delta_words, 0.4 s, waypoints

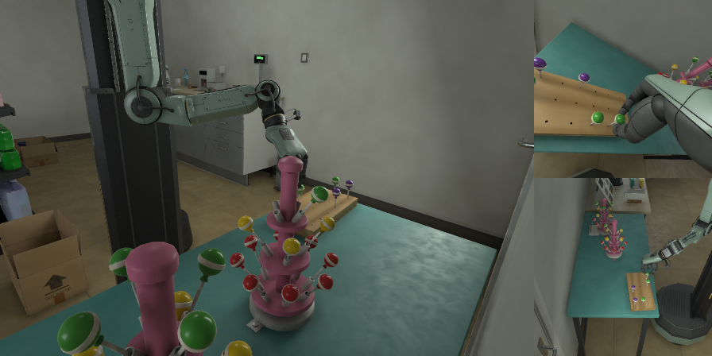R 79 314 805, 0 100 1, 46 1 -89, 10, tips 20 33 149, 21 73 150, 8 53 86, -13 48 76. Base. Camera 418, 1 35 94, 100 -3 0

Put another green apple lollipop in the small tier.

R left 26 up 53 near 54 tipaway 6 cw 2 tipright 3 close 10t501512497i502489497m500500493r500501495 B500500500
